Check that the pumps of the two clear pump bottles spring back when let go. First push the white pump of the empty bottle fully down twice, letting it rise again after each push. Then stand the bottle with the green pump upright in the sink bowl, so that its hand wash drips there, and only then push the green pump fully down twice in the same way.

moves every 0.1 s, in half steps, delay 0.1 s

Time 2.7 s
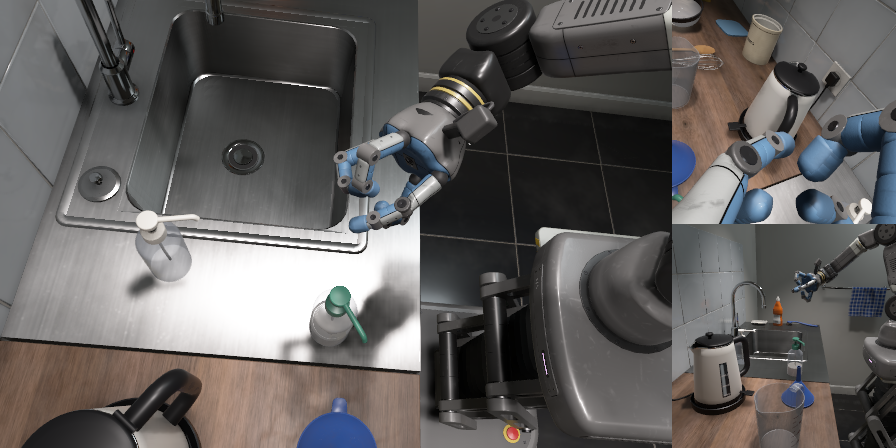C565 R514606301435528429438534571006t500500623i519500591m500520591r481500591e599553311

R445542523504534485500
R444542524504534485500
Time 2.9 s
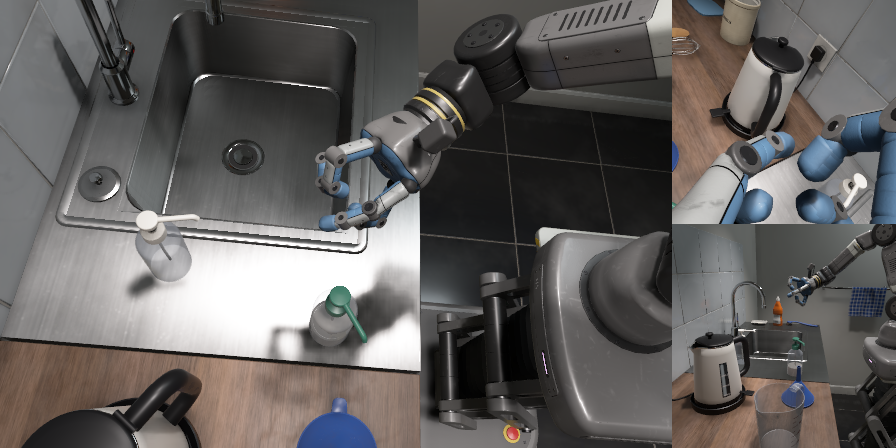C565 R508612304428532438449536578006t500500623i519500591m500520591r481500591e597554311

R445542527504532485500
R446542528501532486500
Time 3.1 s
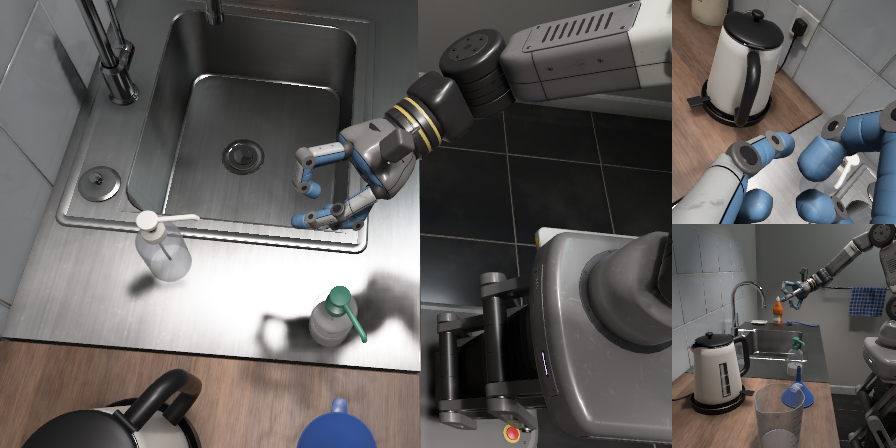C565 R501617307423537448462538584006t500500623i519500591m500520591r481500591e594555311

R446542528501534486500
R448542530501534486500
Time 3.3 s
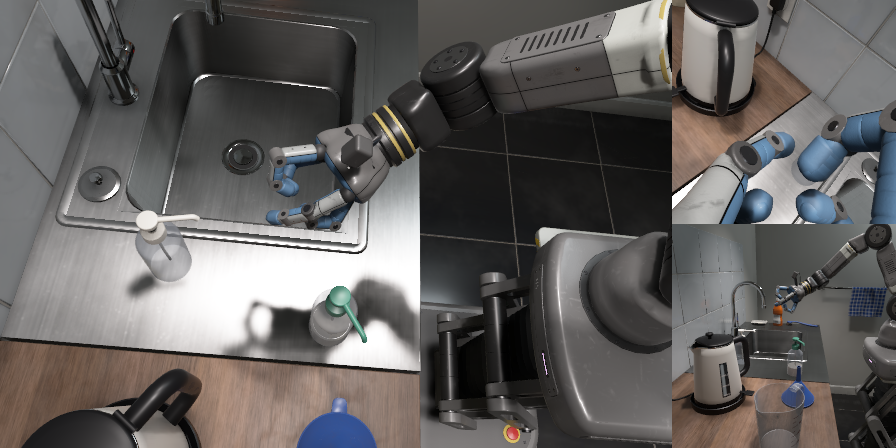C565 R495622310420542458474539588006t500500623i519500591m500520591r481500591e590556311

R448540530501534486500
R446540531499534486500
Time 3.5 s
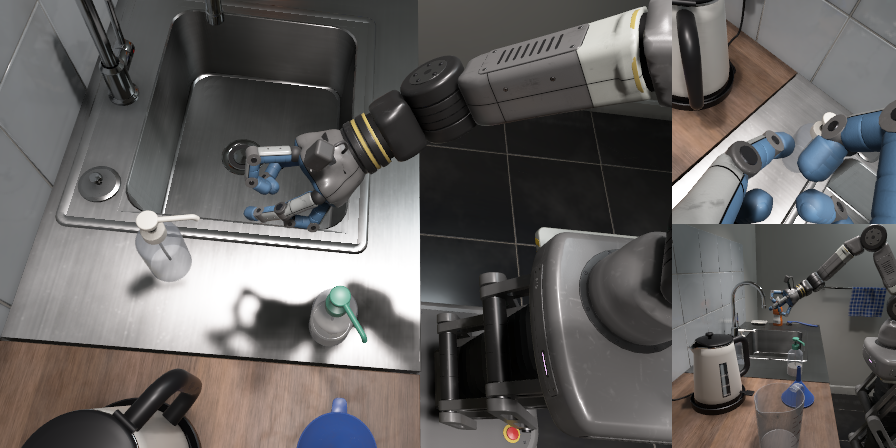C565 R489627314418547468488540591006t500500623i519500591m500520591r481500591e586558311

R448540532499534486500
R455536530499530489500
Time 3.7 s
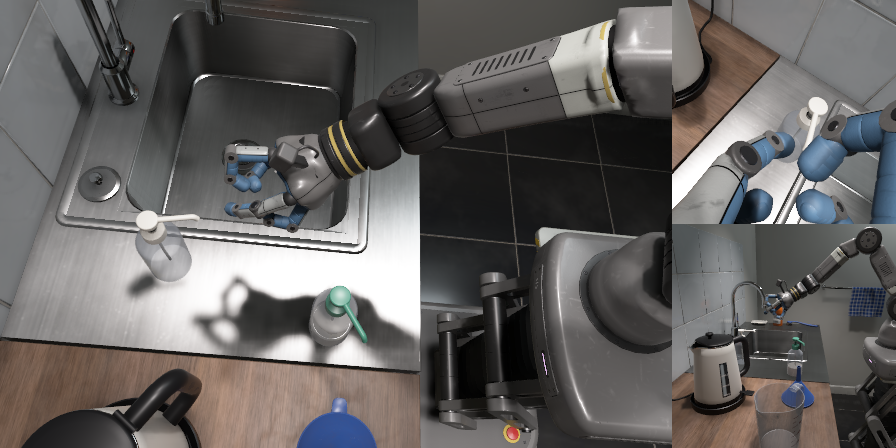C565 R483632317417552478501540591006t500500623i519500591m500520591r481500591e581561311

R464526525499524492500
R480514515498514496500
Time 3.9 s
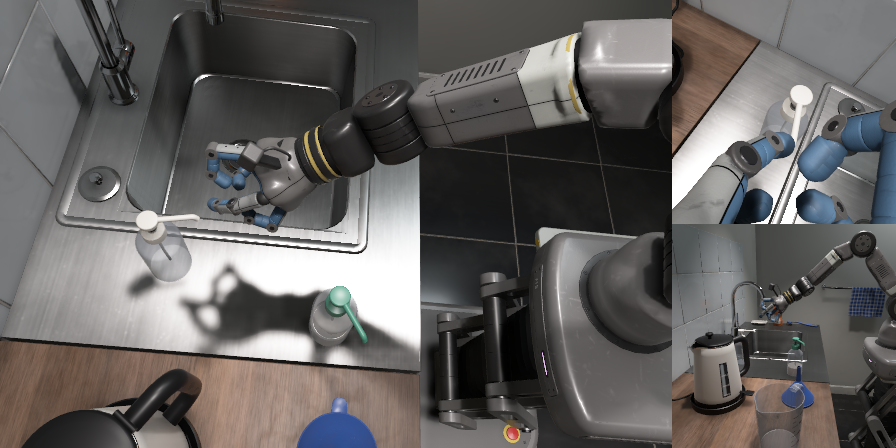C565 R477636321418556488514541590006t500500623i519500591m500520591r481500591e577564311

R494504508498506499500
hold
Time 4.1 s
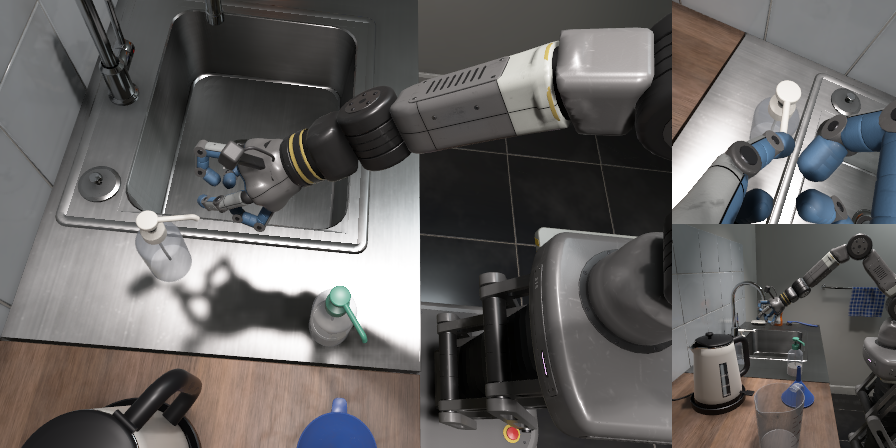C565 R474638322418557492520541589006t500500623i519500591m500520591r481500591e574566311

hold
hold
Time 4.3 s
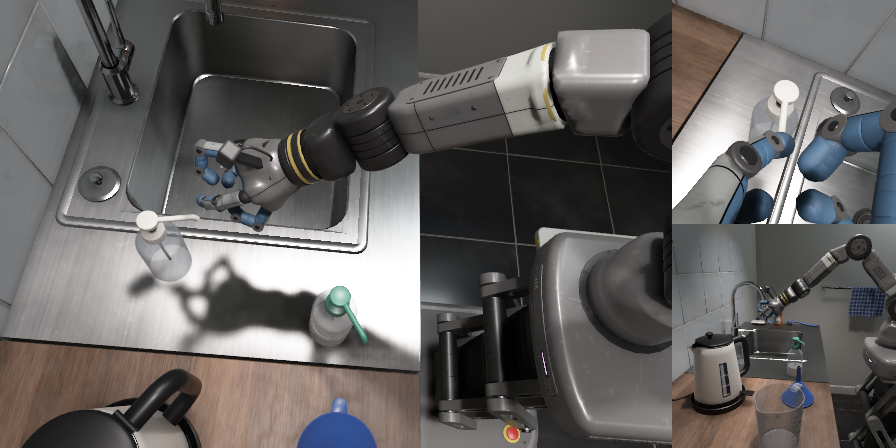C565 R474639323418557492521541589006t500500623i519500591m500520591r481500591e574566311

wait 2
R504494501
hold
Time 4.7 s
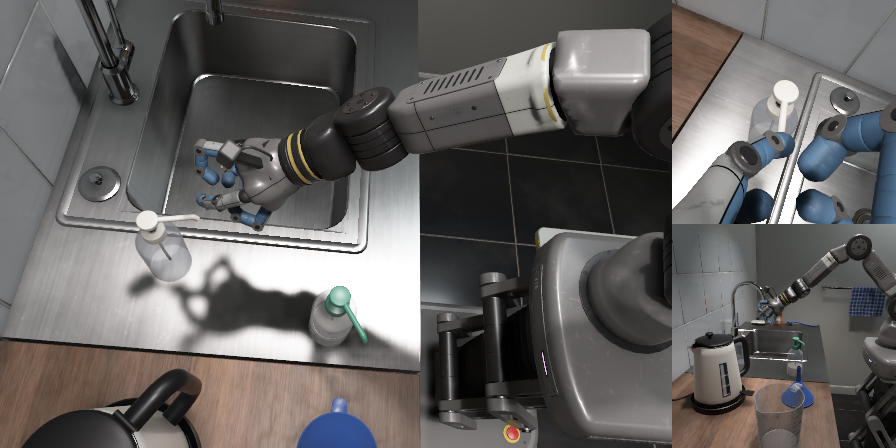C565 R474639323418557492521541589006t500500623i519500591m500520591r481500591e574566311

hold
hold
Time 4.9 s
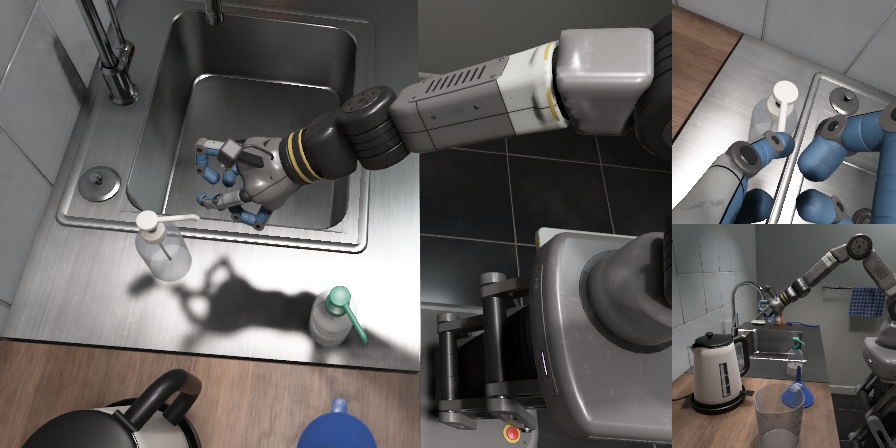C565 R474638323418557492521541589006t500500623i519500591m500520591r481500591e574566311

R486506501
R466512501
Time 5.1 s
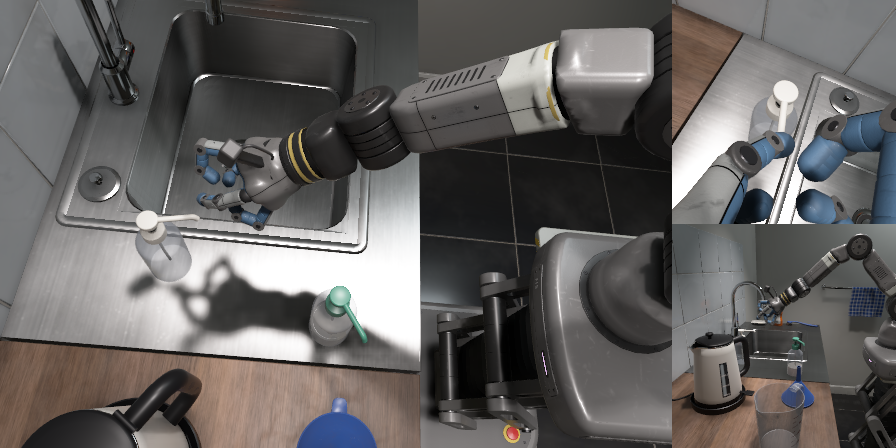C565 R474638323418557492521541589006t500500623i519500591m500520591r481500591e574566311

R447518498
R436522497
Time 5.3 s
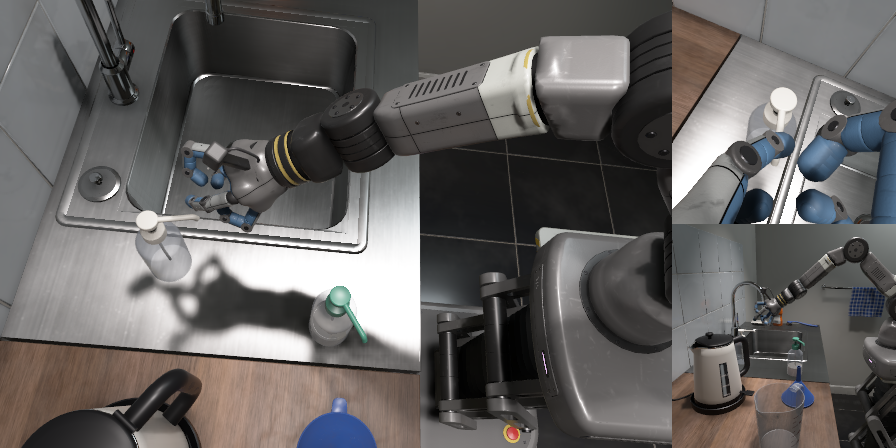C565 R469640323418557492521541589006t500500623i519500591m500520591r481500591e571569312

R436526497
R444526499
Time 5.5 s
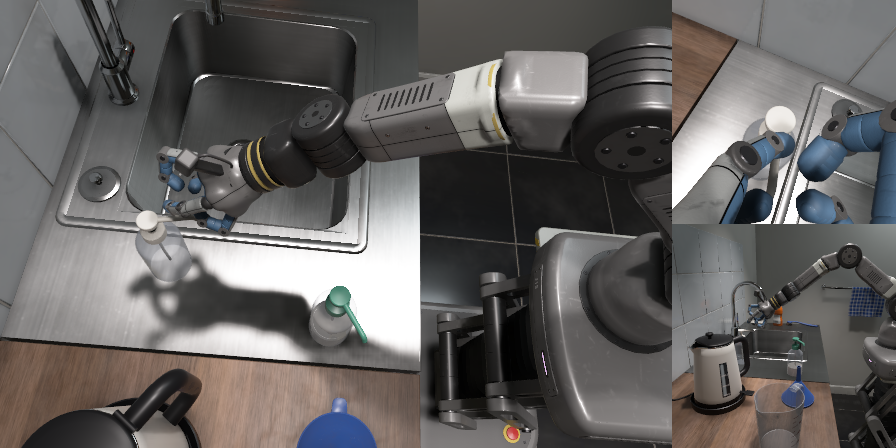C565 R462643322419558492521541589006t500500623i519500591m500520591r481500591e566574312

R464528499
R487532500
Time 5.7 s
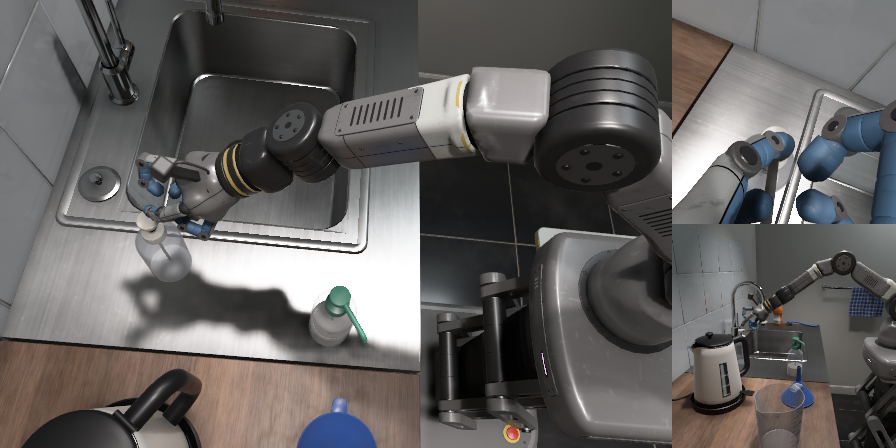C565 R456647322419558492521541589006t500500623i519500591m500520591r481500591e562580312

R499532502
R502530501500502500500
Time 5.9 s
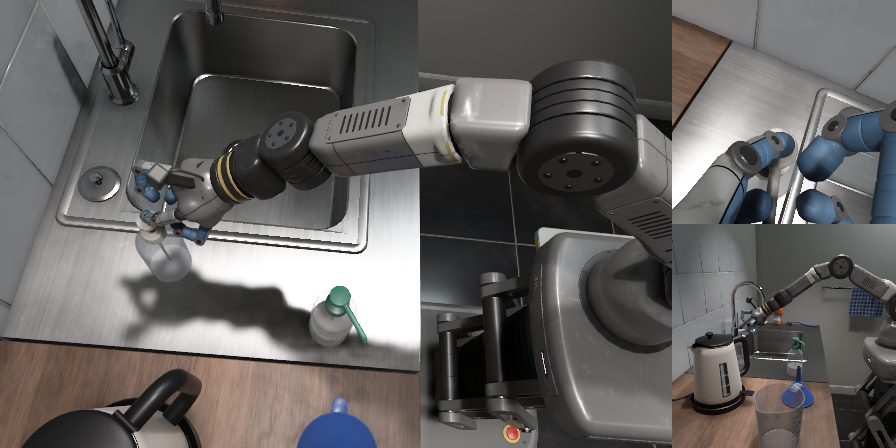C565 R455650322418557492521541589006t500500623i519500591m500520591r481500591e559583312

R503534503
R502536501t500501500
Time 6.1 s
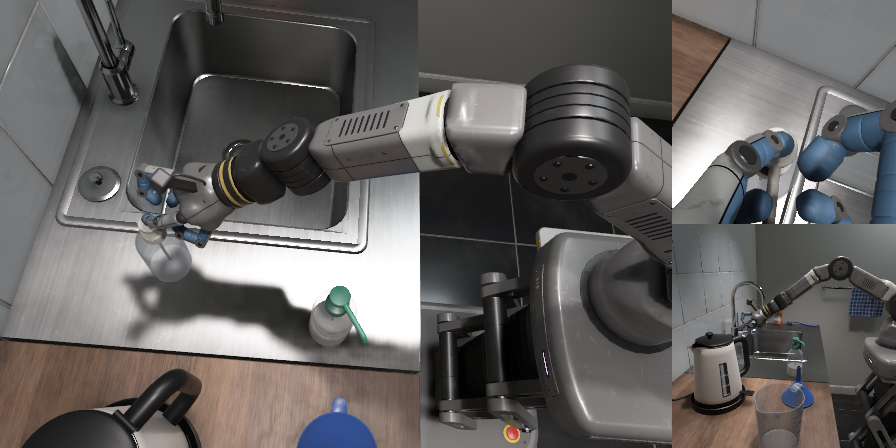C565 R455652322418557493521541589007t500499623i519500591m500520591r481500591e559585312

R502532501
hold
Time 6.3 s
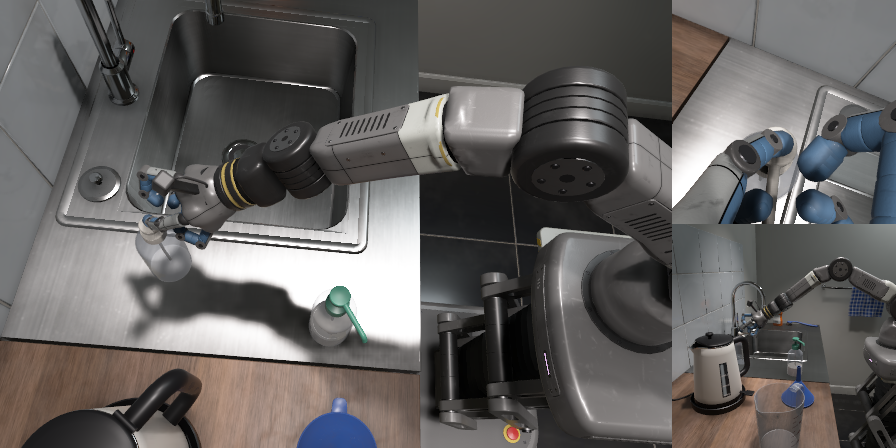C565 R455653323417556493520542589008t500498624i519500591m500520591r481500591e558586313

Rt500503499
hold
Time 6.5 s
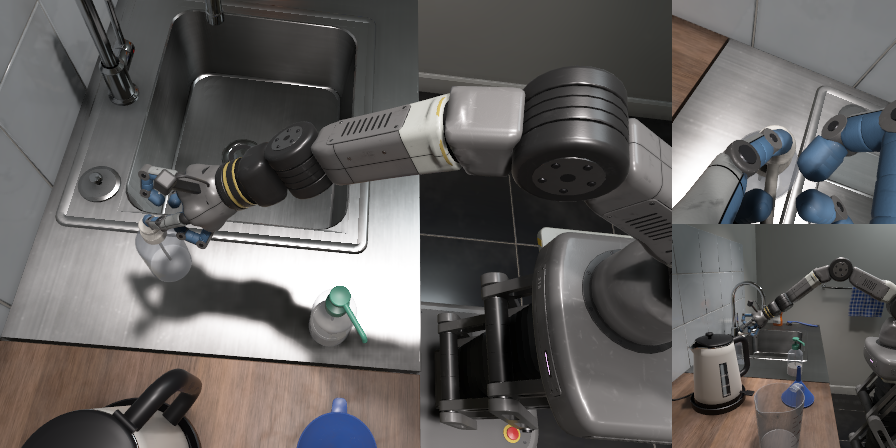C565 R455653323417555493520542588008t500498624i519500591m500520591r481500591e558586313

R498526499t500504499
R500510497
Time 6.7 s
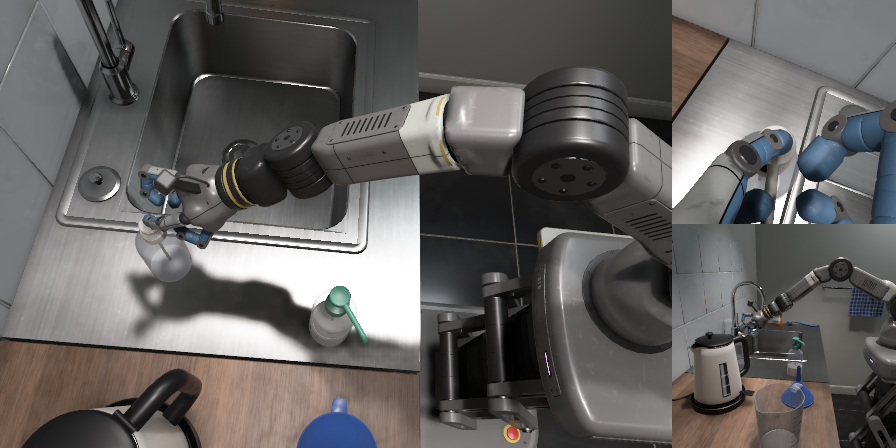C565 R455653323417555493520542588008t500498624i519500591m500520591r481500591e558586313

R498492496t500504498
R498474496t500504498
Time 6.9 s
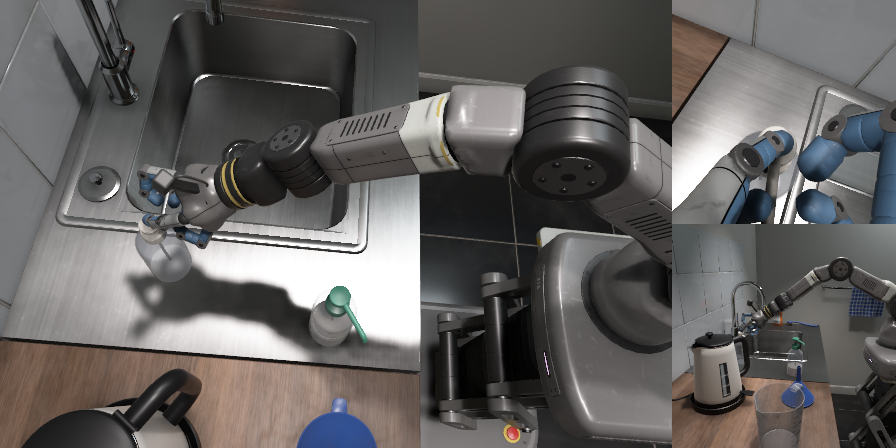C565 R455652322418556493521542589006t500500624i519500591m500520591r481500591e558586313

R500466500
R502476501
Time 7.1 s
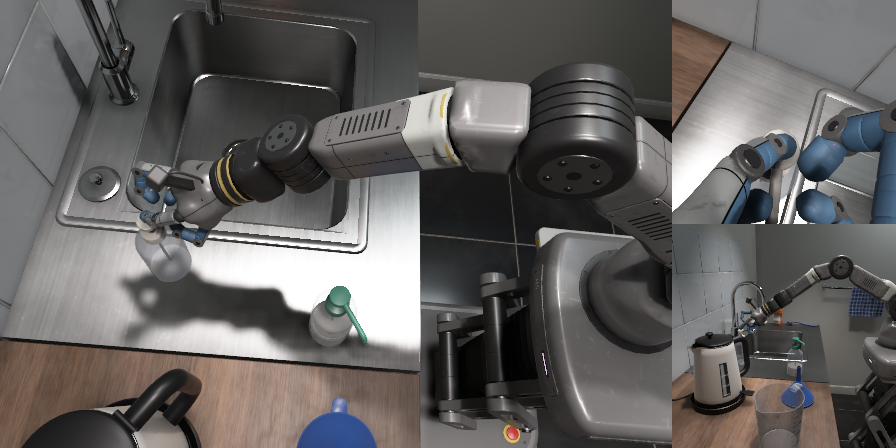C565 R455649322418557493521541589004t500502623i519500591m500520591r481500591e559584312

Rt500498500
Rt500498501
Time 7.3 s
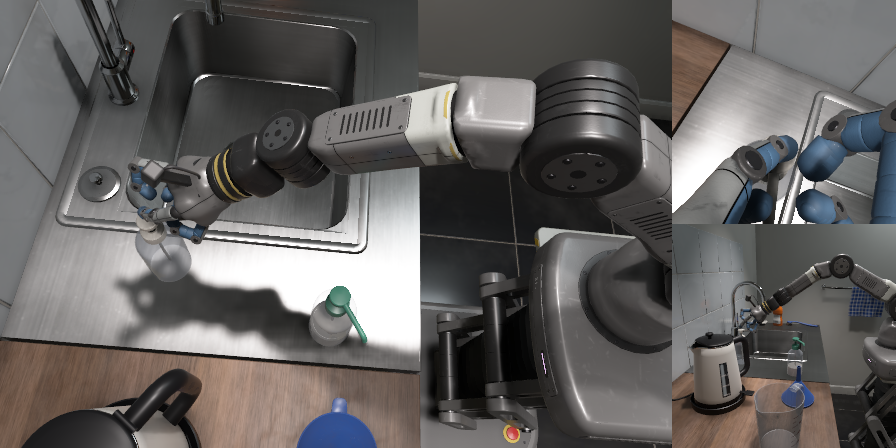C565 R454648322419558493521541589003t500503622i519500591m500520591r481500591e560583312

R506500502t500498501
R505512504
